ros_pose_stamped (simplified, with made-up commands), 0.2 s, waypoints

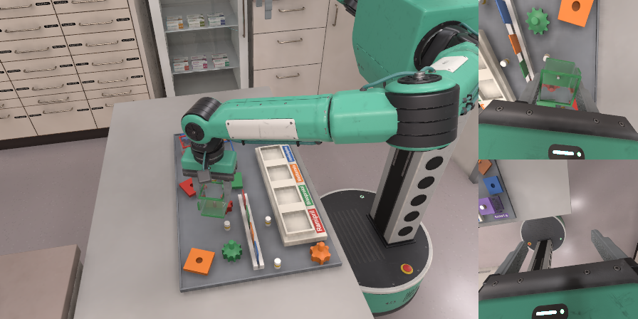R 416 -268 317, 0 0 -100, 0 -100 0, 110. L 678 317 110, 0 0 -100, 93 -37 0, 55. Base. Camera 709 896 716, -12 -74 -66, -98 19 -3
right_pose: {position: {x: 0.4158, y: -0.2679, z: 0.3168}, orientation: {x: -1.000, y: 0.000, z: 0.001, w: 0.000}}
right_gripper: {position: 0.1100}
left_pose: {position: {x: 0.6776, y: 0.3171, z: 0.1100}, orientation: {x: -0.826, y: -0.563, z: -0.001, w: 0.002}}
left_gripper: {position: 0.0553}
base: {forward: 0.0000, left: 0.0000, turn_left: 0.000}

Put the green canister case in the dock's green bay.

right_pose: {position: {x: 0.4153, y: -0.2680, z: 0.3171}, orientation: {x: -1.000, y: 0.000, z: 0.001, w: 0.001}}
left_pose: {position: {x: 0.6239, y: 0.3107, z: 0.1124}, orientation: {x: -0.799, y: -0.601, z: 0.000, w: 0.008}}
left_gripper: {position: 0.0463}
base: {forward: -0.0001, left: -0.0001, turn_left: 0.000}
